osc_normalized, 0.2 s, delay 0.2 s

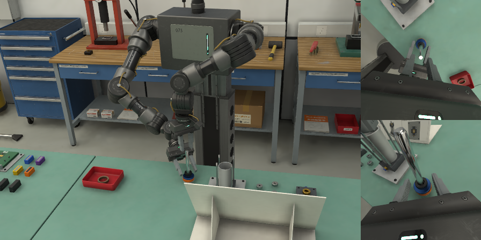R 530 134 48, 60 63 -50, 73 -69 0, 56. L 530 134 169, 0 1 -100, 79 -61 -1, 30. Camera 1760 750 1018, -79 -41 -47, -43 90 -6

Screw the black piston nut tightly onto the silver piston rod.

[0.000, 0.000, 0.000, 0.000, 0.000, 0.000, -0.01, 0.001, 0.002, -0.032, 0.000, 0.000, 0.000, 0.45]
